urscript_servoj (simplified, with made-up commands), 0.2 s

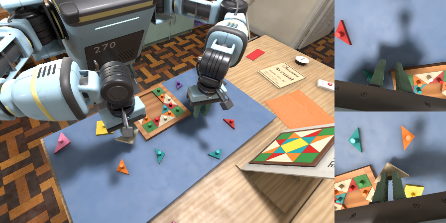R joints 122 38 -90 106 -87 92 -107, 488 -163 98, 0 -1 -100, -9 -100 1, 11. L joints 121 22 -92 85 -86 89 -140, 552 88 87, 0 0 -100, -38 -93 0, 22. Torso joints 396. Base. Camera 786 -258 578, -48 40 -78, 60 80 4
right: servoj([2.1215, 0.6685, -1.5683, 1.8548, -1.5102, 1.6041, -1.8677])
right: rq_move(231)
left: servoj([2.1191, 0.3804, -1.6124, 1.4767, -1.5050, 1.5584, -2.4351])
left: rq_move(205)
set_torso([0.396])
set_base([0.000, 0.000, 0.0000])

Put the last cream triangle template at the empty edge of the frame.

right: servoj([2.1178, 0.6095, -1.5571, 1.9568, -1.5037, 1.6002, -1.7271])
right: rq_move(255)
left: servoj([2.1120, 0.4248, -1.6111, 1.3887, -1.5152, 1.5626, -2.5807])
